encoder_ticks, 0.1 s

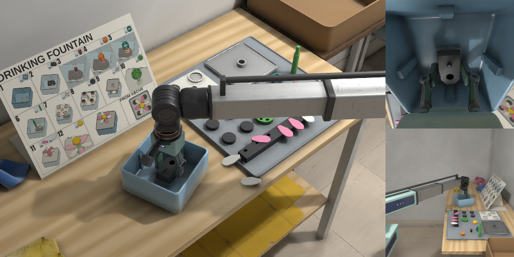R joints 38 89 241 245 0 -89 -59, 792 -586 35, 0 0 -100, 36 -93 0, 49. Torso joints 596. Base. Camera 1320 125 1109, -45 -52 -72, -76 65 0
2484,3056,241,245,2049,1041,1373,49,596,0,0,2048

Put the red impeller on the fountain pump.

2484,3065,241,244,2049,1032,1373,49,596,0,0,2048
